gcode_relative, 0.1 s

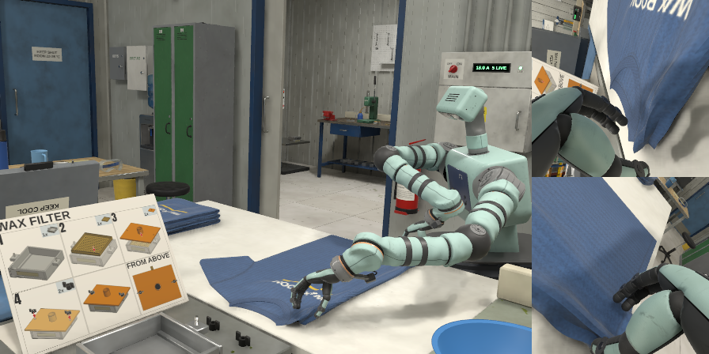R 289 96 840, 1 0 -100, 73 -68 1, 44, tips 13 11 104, 18 68 105, 3 68 105. L 667 553 841, 34 31 -88, -80 60 -10, 44, tips 12 -11 104, 18 -67 105, 3 -68 105. Base. Camera 775 1710 1386, 0 -98 -19, -100 -1 3

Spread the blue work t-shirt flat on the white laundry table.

T1 G91 G1 X4.2 Y-3.0 Z11.5 A0.0 B0.0 C0.0 S45.0
T2 G91 G1 X-1.3 Y-2.9 Z11.5 A-0.5 B0.5 C0.4 S44.3
